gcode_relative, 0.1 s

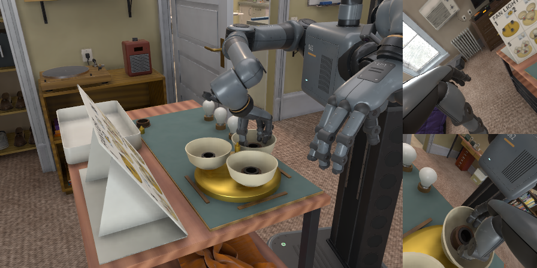R 376 150 87, -5 -2 -100, -86 -51 5, 52, tips 17 12 123, 27 81 125, 6 81 125, -13 40 67. L 351 572 276, 0 0 -100, -94 -35 1, 96, tips 17 13 122, 29 -106 123, 6 -107 125, -18 -107 121. Camera 630 1012 518, -11 -90 -41, -99 13 -3

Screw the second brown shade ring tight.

T1 G91 G1 X0.2 Y-0.1 Z-3.3 A-0.1 B0.0 C0.5 S52.2
